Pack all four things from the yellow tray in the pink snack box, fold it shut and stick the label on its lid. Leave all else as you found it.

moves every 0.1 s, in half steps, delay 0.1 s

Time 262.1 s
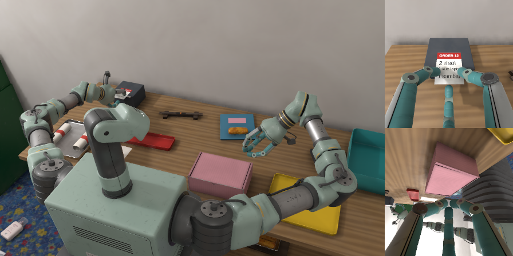C540 R537712474431572494471465411006t500489647i509505647m490505647e583685408 L402733596531560573591460494040t500528647i524486647m476486646e358686487

Lt500496500i496502500m503502500
L500496496t500495500m504502500
Lt500495500i496502500
Lt500495500i496502500m504502500
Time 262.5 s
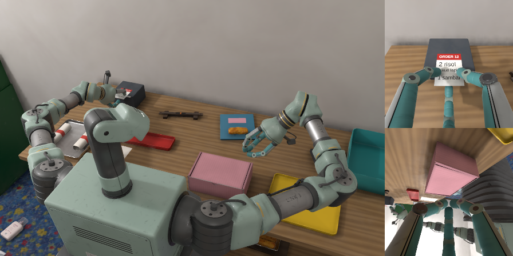C540 R537712473431572494471465411006t500489647i509505647m490505647e583685408 L402733596531560573591460494037t500526647i522487647m477487646e358686487

Lt500495500i496502500m504502500
Lt500495500i496503500m504502500
Lt500495500i496503500m504502500
Lt500495500i495503500m504502500
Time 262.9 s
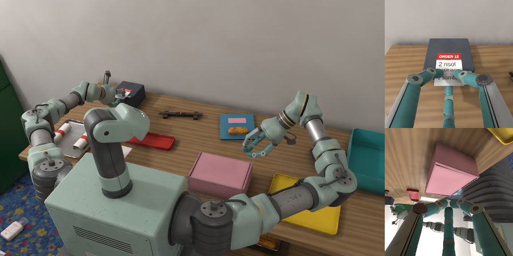C540 R537712473431572494471465411006t500489647i509505647m490505647e583685408 L402733596531560573591460494024t500519647i517490647m482490646e358686487

Lt500495500i495502500m504502500
Lt500495500i495502500m504503500
Lt500495500i495503500m504503500
Lt500495500i495503500m504503500
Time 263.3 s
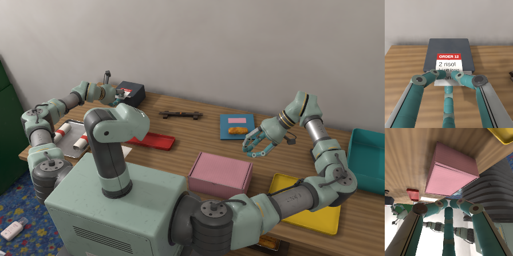C540 R537712473431572494471465411006t500489647i509505647m490505647e583685408 L402733596531560573591460494013t500513647i513493647m486492647e358686487

Lt500495500i494503499m505503500
Lt500494500i493503499m501500500
Lt500497499i496501499m502501499
Lt500496497i494503496m506504496
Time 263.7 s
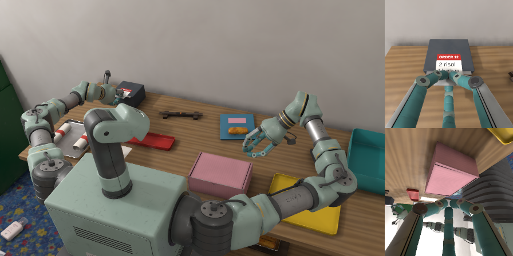C540 R537712473431572495471465411006t500489647i509505647m490505647e583685408 L402733596531560574591460494005t500509648i509496648m489494648e358686487

Lt500493495i490505493m511507494
Lt500491494i488506492m512507493
Lt500491495
Li489504494
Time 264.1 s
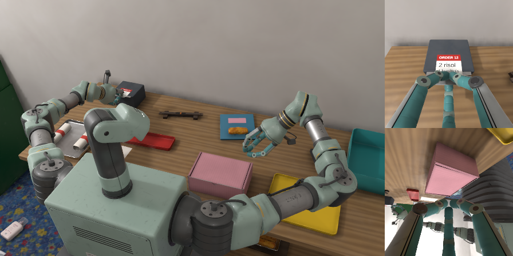C540 R537712473431572494471465411006t500489647i509505647m490505647e583685408 L402733596531560574591460494001t500508646i507498646m492495646e358685487

hold
hold
L496486491
L494468485
L491450478
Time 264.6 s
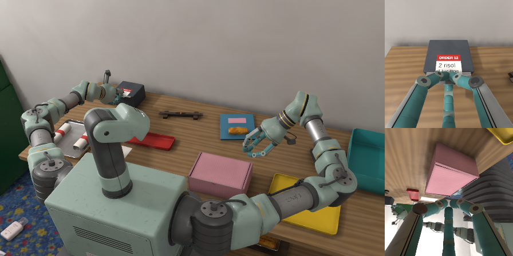C540 R537712473431572494471465411006t500489647i509505647m490505647e583685408 L402733596531560574591460494000t500508646i507498646m492495646e358685487

L490438472t500493497i492504495m507505496
L489428463498500501500t500495497i493503496m505504497
L489418457496500502500
L495412446494500502500
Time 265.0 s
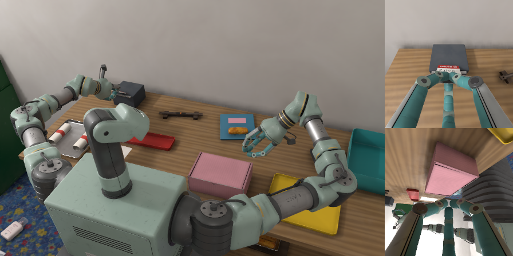C540 R536712473431572495471465411006t500489647i509505647m490505647e583685408 L400722591531561573591460495000t500507646i507497646m493495645e352680485

L511418433493500503500
L542440420493500503500
L569462411493500503500t500494497m506504497
L590482409494500502500m505504497
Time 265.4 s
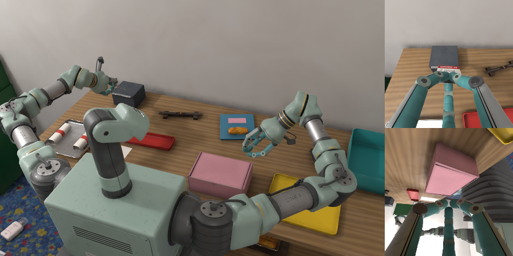C540 R536712473431572494471465411006t500489647i509505647m490505647e583685408 L401710581530563571592461496000t500508646i507498646m493495645e345673480

L596490408494500502500e515482511
L599494409494500502500
L599494409493500503500
L599494409493500503500
